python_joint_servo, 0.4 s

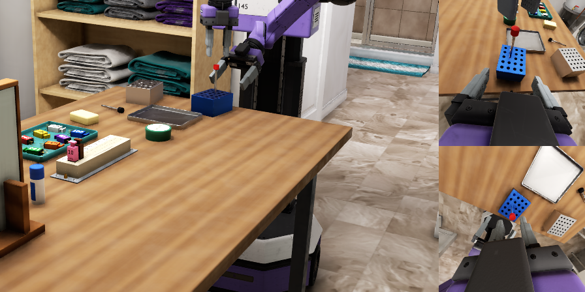R joints 92 13 97 74 48 121 169, 546 -8 169, 0 0 -100, 50 -87 0, 35. L joints 115 12 44 128 -137 -80 154, 470 5 74, 81 -25 -53, -30 -96 0, 94. Torso joints 705. Camera 2225 525 524, -90 -28 -33, -31 95 5
right.servo_j([1.601, 0.225, 1.695, 1.285, 0.836, 2.109, 2.956])
right.gripper.move(0.035)
left.servo_j([2.011, 0.215, 0.773, 2.235, -2.390, -1.392, 2.680])
left.gripper.move(0.094)
torso.move(0.705)

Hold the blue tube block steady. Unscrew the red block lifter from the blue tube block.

right.servo_j([1.524, 0.232, 1.688, 1.302, 0.810, 2.043, 2.995])
left.servo_j([1.924, 0.161, 0.744, 2.051, -2.469, -1.282, 2.638])
